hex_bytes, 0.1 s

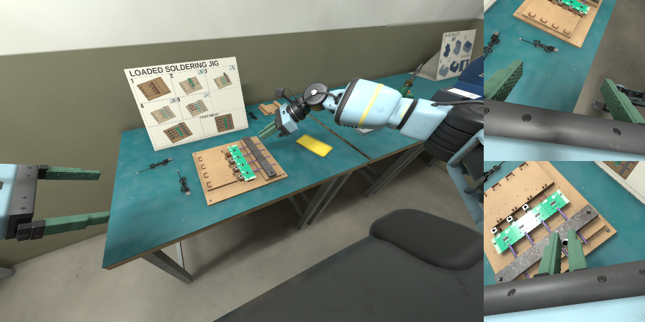R 78 361 484, -71 70 5, 7 0 100, 11. L -282 269 170, 60 64 48, 62 0 -78, 110. Base. Head -23 46. Camera 449, 0 72 69, 100 0 0

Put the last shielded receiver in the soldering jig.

89F7C18BC8A080E76BFFF800800800800800800000800800800800800
